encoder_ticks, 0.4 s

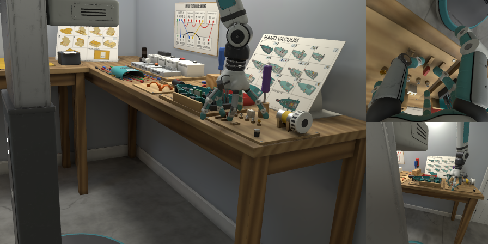R joints 35 56 102 11 26 -113, 475 -264 879, 0 11 -99, 38 92 10, 76, tips 0 -22 147, 87 -28 145, 13 18 147, -55 75 144, -110 -36 130. Torso joints 856. Base. Camera -221 -1229 1179, 46 84 -27, 88 -47 4
2447,2684,3204,2177,2348,758,76,0,-22,147,87,-28,145,13,18,147,-55,75,144,-110,-36,130,856,0,0,2048

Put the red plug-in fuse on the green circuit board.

2435,2635,3239,2123,2339,971,69,0,-22,147,78,-25,148,13,19,147,-49,66,148,-111,-37,129,856,0,0,2048
